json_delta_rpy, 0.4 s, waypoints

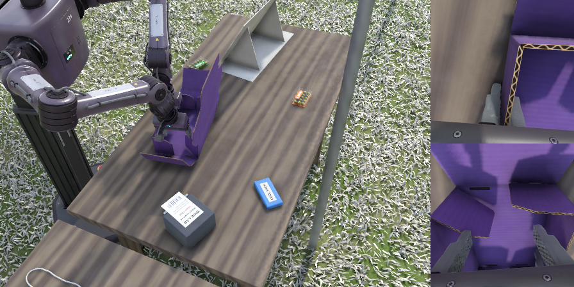R 503 -113 93, 4 32 -95, -100 2 -3, 79. L 426 43 14, 3 0 -100, 100 -2 3, 4. Base. Camera 891 -1109 1156, -17 66 -73, 98 19 -6

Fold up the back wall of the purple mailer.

{"right": {"position": {"x": 0.2, "y": -12.2, "z": -6.5}, "rotation": {"roll": -1.6, "pitch": 8.1, "yaw": 4.9}}, "left": {"position": {"x": -5.2, "y": 1.4, "z": -11.5}, "rotation": {"roll": 0.3, "pitch": 1.8, "yaw": 0.4}, "grip": 0.05}, "base": {"forward": -0.1, "left": 0.0, "turn_left": 0.0}}
